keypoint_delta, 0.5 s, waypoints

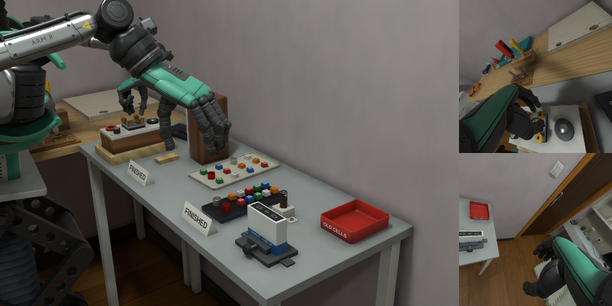R -67 302 767, 1 100 -1, 98 -1 -19, 60, tips 15 9 124, 21 84 125, 4 84 125, -12 85 122, -27 87 109. L -320 516 1614, 0 100 0, 89 0 -45, 24, tips 16 -27 124, 23 -67 125, 6 -66 126, -10 -40 66, -21 -39 60. Base. Camera 645, -1 39 92, 100 3 0

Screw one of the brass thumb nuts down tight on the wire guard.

R500500500495500501504500499t500499500i500500500m500500500r500500500l500500500 L500511500493500504509500495t500496501i500505500m500506500r500500500l500500500 B500500500
